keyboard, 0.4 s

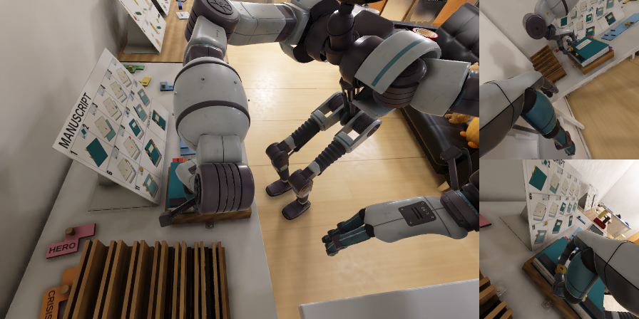R -78 531 298, -3 100 3, -45 -4 89, 9, tips 24 36 133, 27 75 135, 9 56 78. L 300 457 174, 0 100 0, 99 0 12, 119, tips 22 14 152, 30 -130 154, 6 -130 154. Base. Camera 614, 6 77 64, 100 -8 0

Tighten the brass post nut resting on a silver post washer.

R> d2 e43 x9 thumb 0 -1 0 index -1 1 0
